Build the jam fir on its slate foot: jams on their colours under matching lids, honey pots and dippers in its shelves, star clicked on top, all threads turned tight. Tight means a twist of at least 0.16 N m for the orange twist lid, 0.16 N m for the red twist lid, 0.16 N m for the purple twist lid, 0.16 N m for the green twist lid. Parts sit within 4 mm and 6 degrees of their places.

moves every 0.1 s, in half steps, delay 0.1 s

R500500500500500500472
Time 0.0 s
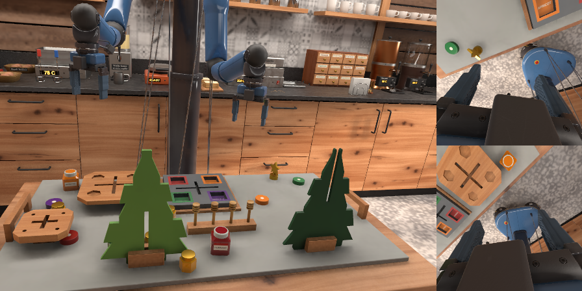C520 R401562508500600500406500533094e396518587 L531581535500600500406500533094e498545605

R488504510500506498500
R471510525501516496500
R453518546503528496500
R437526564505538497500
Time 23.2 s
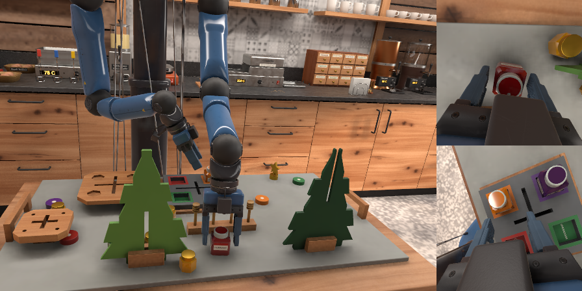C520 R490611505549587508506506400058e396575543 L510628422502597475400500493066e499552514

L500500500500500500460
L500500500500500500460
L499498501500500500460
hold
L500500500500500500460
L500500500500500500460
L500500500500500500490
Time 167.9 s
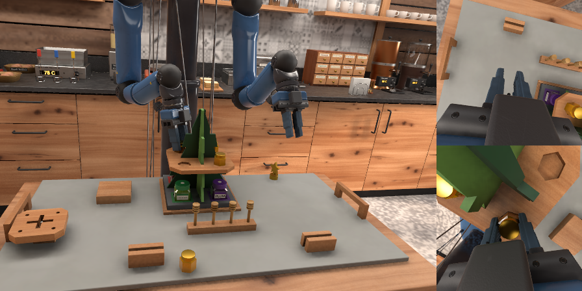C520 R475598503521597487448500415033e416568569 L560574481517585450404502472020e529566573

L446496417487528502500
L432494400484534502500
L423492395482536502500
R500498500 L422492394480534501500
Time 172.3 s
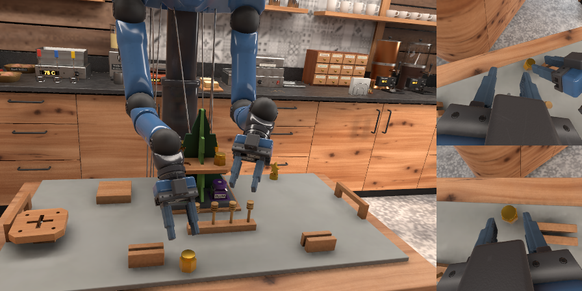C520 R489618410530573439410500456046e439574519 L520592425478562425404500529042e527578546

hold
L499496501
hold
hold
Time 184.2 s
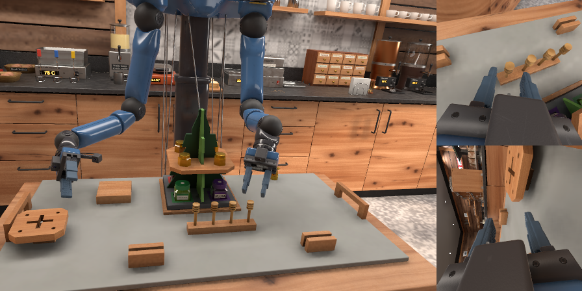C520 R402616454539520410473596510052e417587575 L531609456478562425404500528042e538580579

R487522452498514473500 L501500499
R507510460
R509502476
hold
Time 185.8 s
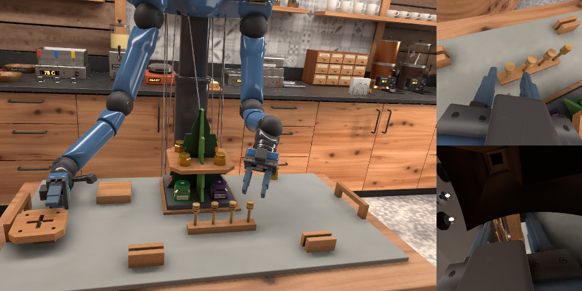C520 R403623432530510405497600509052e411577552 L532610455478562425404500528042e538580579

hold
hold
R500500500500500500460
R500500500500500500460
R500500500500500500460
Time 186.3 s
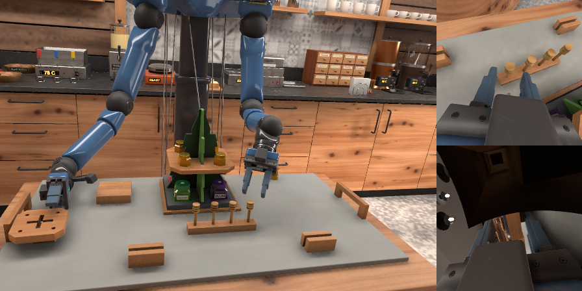C520 R403623432530510405497600509052e411577552 L532610455478562425404500528042e538580579

hold
R501498501500500500462
hold
R500498500
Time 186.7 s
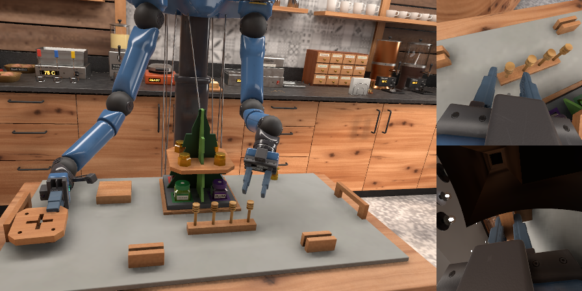C520 R403623432530510405497600509018e412577552 L532610455478562425404500528042e538580579

hold
R499486501496500499500
R499462501489500498500
R503442503486500498500
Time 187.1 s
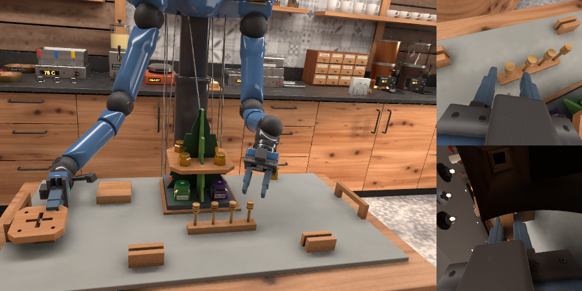C520 R403619432530506405498600506018e412578554 L532610455478562425404500528042e538580579

R510430504489500500500
R526430511493498507500
R547436523495496517500
R563440535495496526500
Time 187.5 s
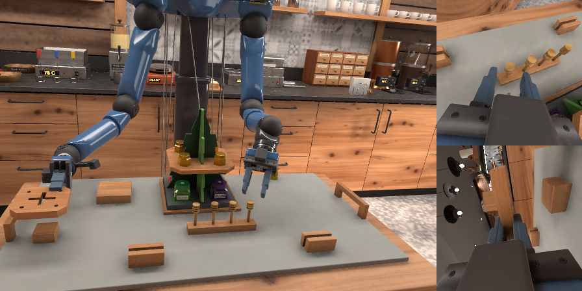C520 R409605434531503405492600501018e417584563 L532610455478562425404500528042e538580579

R573438545495496528500
R578436551495498531500
R579434553494498530500
R581434554494498527500
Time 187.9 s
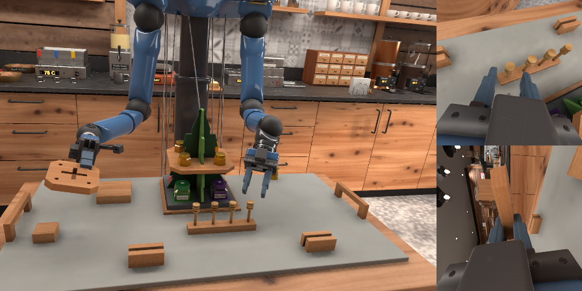C520 R425592445531508405470595498018e425589579 L532610455478562425404500528042e538580579

R579436556495500526500
R578436557495500523500
R578436557495500520500
R580438558495500517500
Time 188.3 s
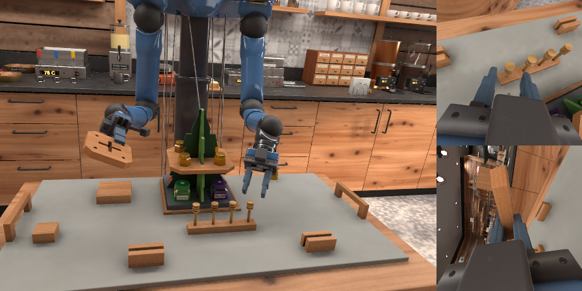C520 R443578458529511405453588496018e429590591 L532610455478562425404500528042e538580579

R578438560496500513500
R577438561499502504500
R577440561498502496500
R577440561498502487500
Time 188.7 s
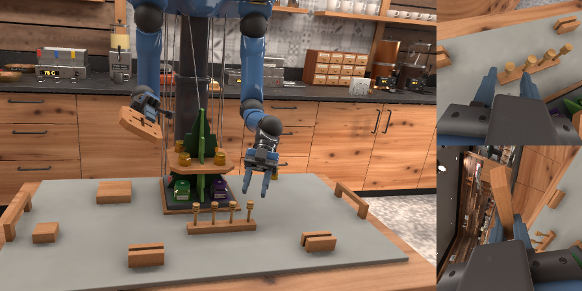C520 R458567470527511404449586495018e429591598 L532610455478562425404500528042e538580579

R577442564501504479500
R577444567502504469500
R577452570503504462500
R580462573504504457500
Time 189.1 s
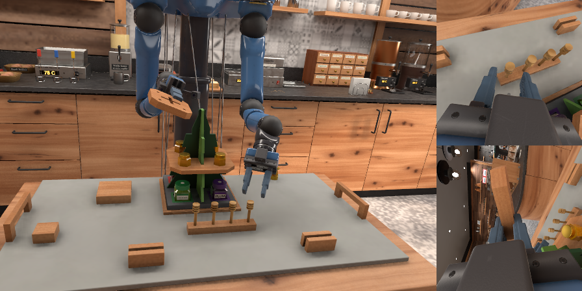C520 R475554484526507404466594498018e427590601 L532610455478562425404500528042e538580579

R583474573504504457500
R574492564502504463500
R558512552498504473500
R539528534497502483500
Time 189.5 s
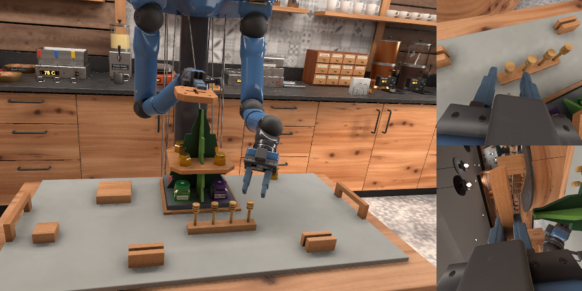C520 R492551501523501403496600501018e424590600 L532610455478562425404500528042e538580579

R516534515
R503528503
R500514500
hold
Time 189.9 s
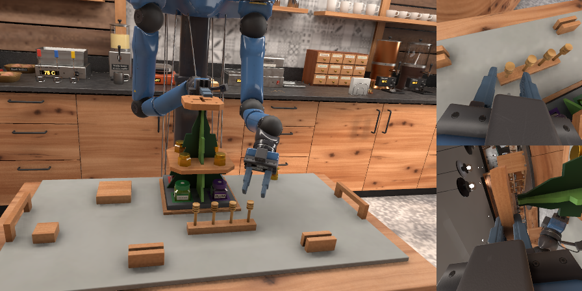C520 R495557502523500403500600500018e422590601 L532610455478562425404500528042e538580579

R500500500500500500500
hold
R500502500
R501506501500498500500
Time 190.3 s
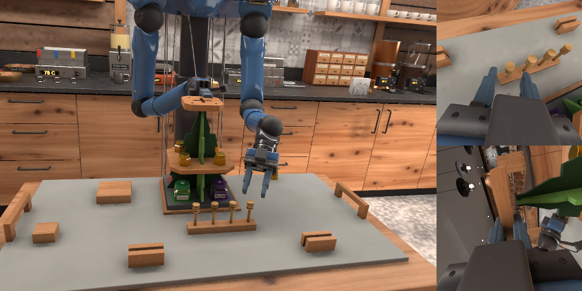C520 R495557502523500403500600500018e422590601 L532610455478562425404500528042e538580579

R501510501
R501510501
R501510501
R500510500
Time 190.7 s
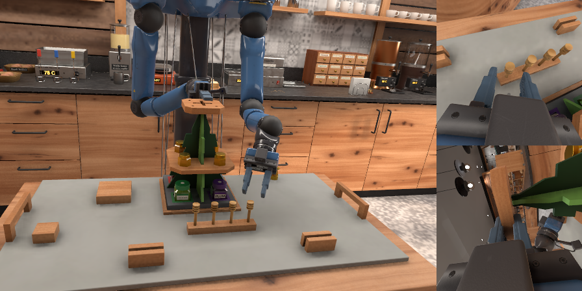C520 R495560503524500403500600500018e421590602 L532610455478562425404500528042e538580579

R500508500
hold
hold
hold
R499526501
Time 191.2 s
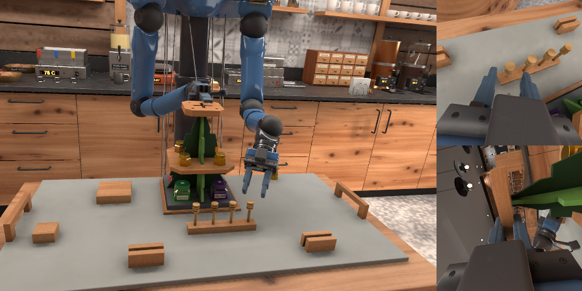C520 R495561502524500403500600500018e420590602 L532610455478562425404500528042e538580579

R499552501
R499560501
R500556500
R500546500
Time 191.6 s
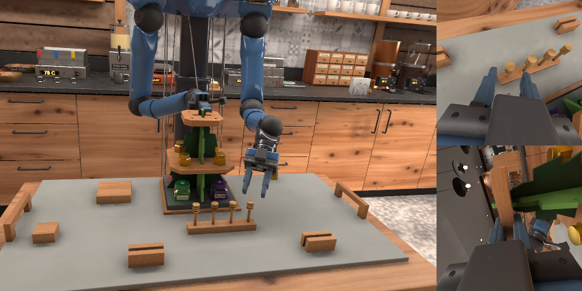C520 R495571503524500403500600500018e417589605 L532610455478562425404500528042e538580579

R500534500
R500520500
R501512501
hold
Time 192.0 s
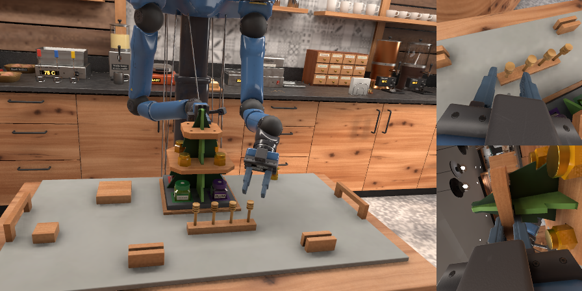C520 R495578502524500403500600500018e416589605 L532610455478562425404500528042e538580579

R499500501
hold
hold
R500500500500500500524 L495510487
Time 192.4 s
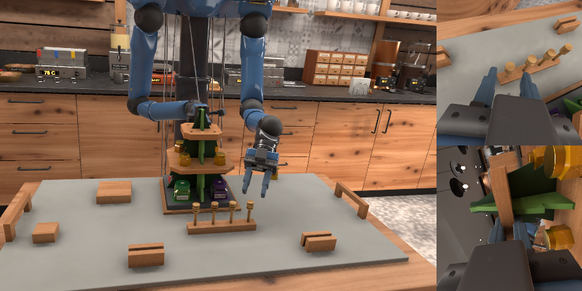C520 R495579503524500403500600500018e416589605 L532610455478562425404500528042e538580579

L491522475
L489526471
L491524472
L494518478
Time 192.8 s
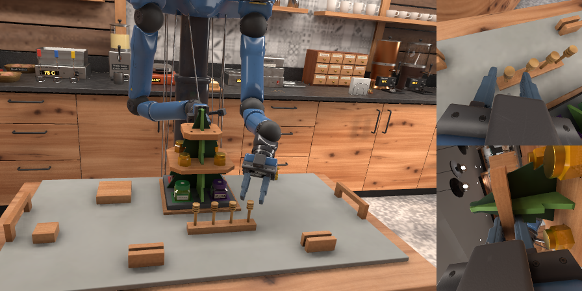C520 R495579503524500403500600500029e416589605 L530614451478562425404500529042e537578575

L497512486
L498506493
hold
hold
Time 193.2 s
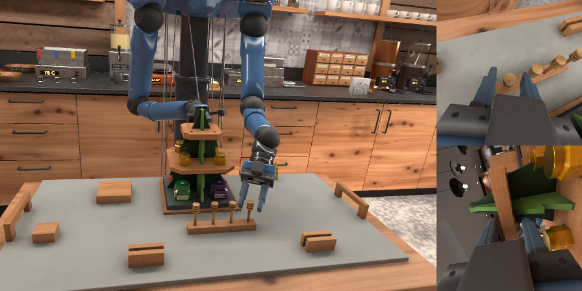C520 R495579503524500403500600500042e416589605 L529617447478562425404500528042e537576571

hold
L499500501500500500460
L499500501500500500460
L500498500500500500460
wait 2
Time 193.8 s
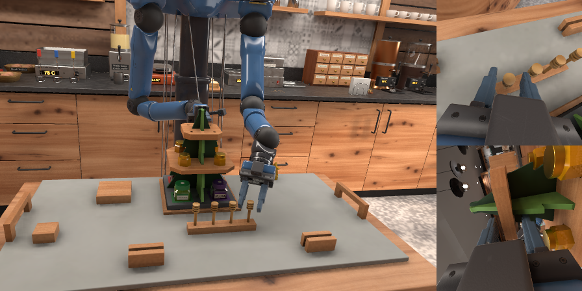C520 R495579503524500403500600500042e416589605 L529617447478562425404500528027e537576571

L500500500500500500473
hold
hold
R496500513
R490500537
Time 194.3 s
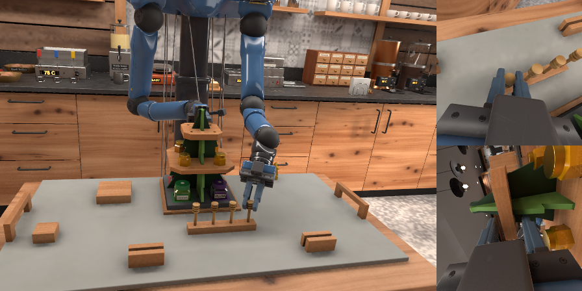C520 R495579503524500403500600500042e415589606 L529617447478562425404500528018e537576571

R486496553
R486488553499500504500
R485470536498502514500 L500488500
R485444510495502528500 L500464500
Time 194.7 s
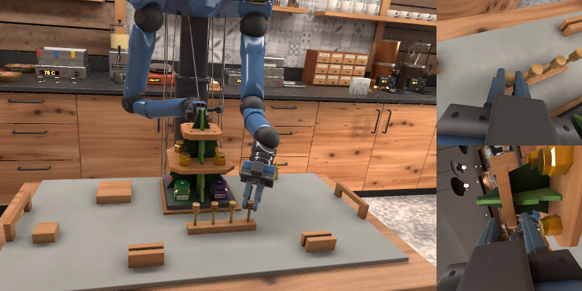C520 R492577513524500403497600499042e408587607 L529616447478562425404500528018e537576571

R487424488494502541500 L499440501
R488418472491502547500 L495424506
R490422461492502550500 L485412519497502503500
R493430452493500554500 L473404538494506503500
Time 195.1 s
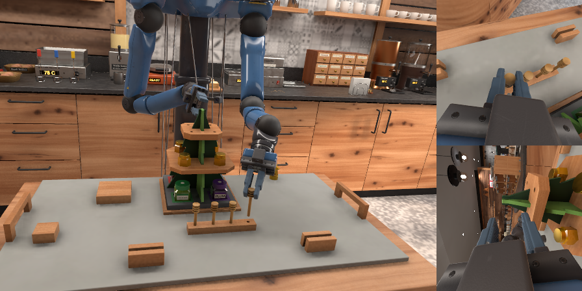C520 R489563511522502403471596496042e411588607 L528605448478562425404500528018e537576572

R497444445495498555500 L465402552493508502500
R500458436499494557500 L461402559493508499500
R501476424504490556500 L459404563493510496500
R499498411512484558500 L459406563493510496500
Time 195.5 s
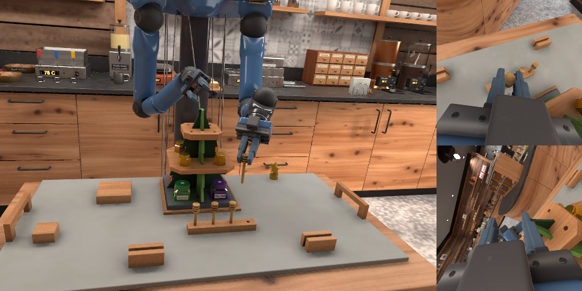C520 R488550497523510403432573491042e430591596 L521581460474558423406501533018e534580579

R497524401520478557500 L461406565493508496500
R497548398527470556500 L461408568491508497500
R496564400531460554500 L457418566497504500500
R493570403530450553500 L451432555507496501500
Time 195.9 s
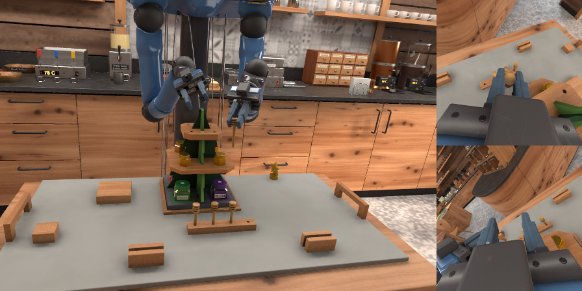C520 R488557475531536412410540484042e440587575 L512561475471554421408506538018e532581581

R489574410523442552500 L448454544513488501500
R488582423513434548500 L453482533517484502500
R492592435504432537500 L464508521514486502500
R497602445495434526500 L483526509
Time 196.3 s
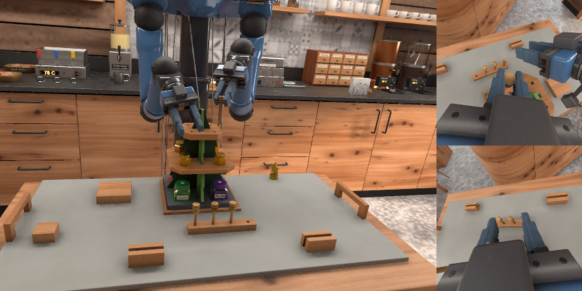C520 R486573456547561437416511447042e439580556 L502553484477561425405501530018e525579578

R503606456492444514500 L496530504501500501500
R509604467493456504500
R511590477494470500500
R505566486496482499500
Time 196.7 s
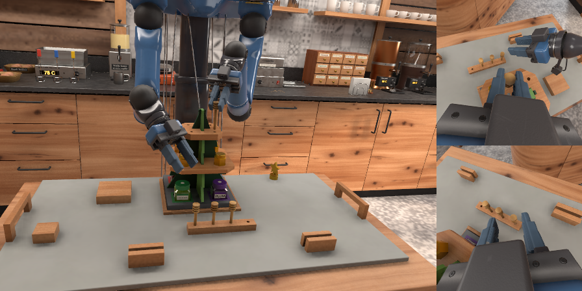C520 R486593447562563454440501420042e437577550 L501558485477563425404500529018e525581581

R504540493499490499500
R501516499500496500500
hold
hold
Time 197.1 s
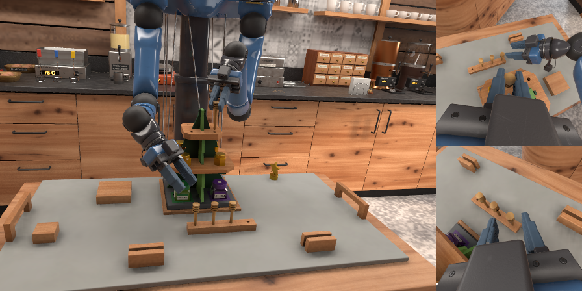C520 R487602444567562459448500415042e436576547 L501558485477563425404500529018e525581581

hold
L500500500
hold
L500504500500498500500
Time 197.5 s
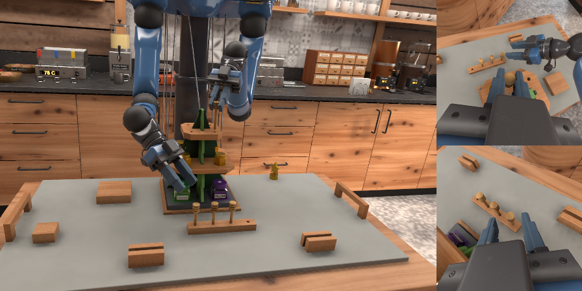C520 R487602444567562459447500415042e436576547 L501558485477562425404500529018e525581581

L500506500
L500508500
L501510501
L501510501
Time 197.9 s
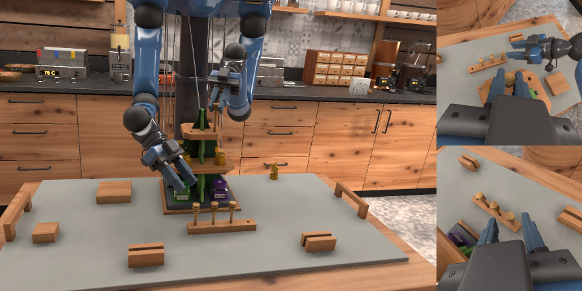C520 R487602445567562459447500415042e436576547 L501559485478562425404500528018e525581582

L500510500
L500512500
L499512501
L499508501
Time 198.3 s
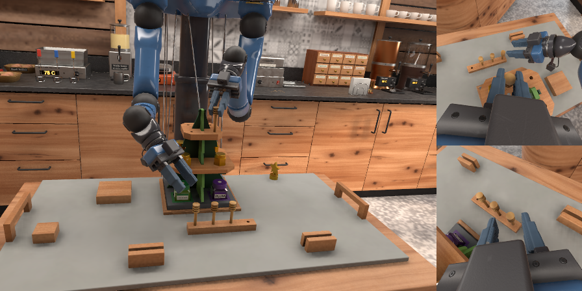C520 R487602445567562459447500415042e436576547 L501562485478563425404500528018e526582583

L500504500
hold
hold
R490518507 L500498500500500500519
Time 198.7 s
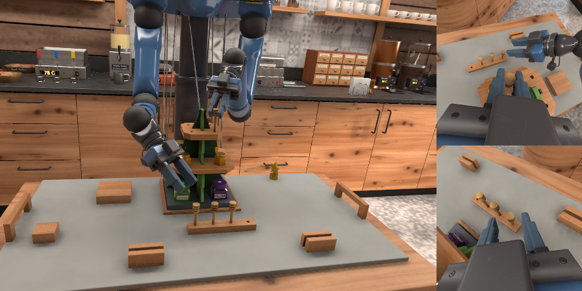C520 R487602445567562459447500415042e436576547 L501563485478563425404500528018e526582584

R483534512
R494534503
R513524493
R515514492
